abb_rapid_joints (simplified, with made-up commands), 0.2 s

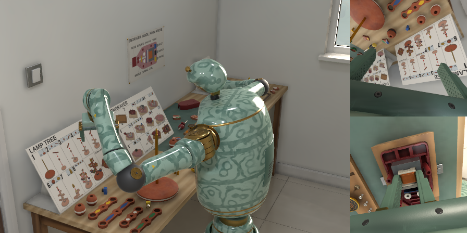R joints 105 110 -107 80 118 -91 -85, 238 -707 72, -1 1 -100, -99 13 1, 26. L joints 86 66 -31 107 159 -135 37, 456 319 375, 24 -43 -87, 87 49 -1, 110. Torso joints 247. Base. Camera -324 1668 1079, 31 -87 -38, -94 -34 1
T_ROB_R: MoveAbsJ [105.0,110.2,-107.4,80.4,118.3,-91.2,-85.2], v10, fine, tool0;
T_ROB_R: g_MoveTo 26.4;
T_ROB_L: MoveAbsJ [86.3,66.1,-30.9,107.3,158.9,-135.1,36.8], v10, fine, tool0;
T_ROB_L: g_MoveTo 110.0;
Set_torso [247.0];
Set_base [0.0,0.0,0.0];

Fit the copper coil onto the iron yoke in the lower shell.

T_ROB_R: MoveAbsJ [105.0,110.1,-107.6,80.2,118.3,-91.1,-85.5], v10, fine, tool0;
T_ROB_R: g_MoveTo 36.4;
T_ROB_L: MoveAbsJ [86.3,66.0,-31.0,107.3,158.9,-135.1,36.8], v10, fine, tool0;
Set_base [0.0,0.1,0.0];
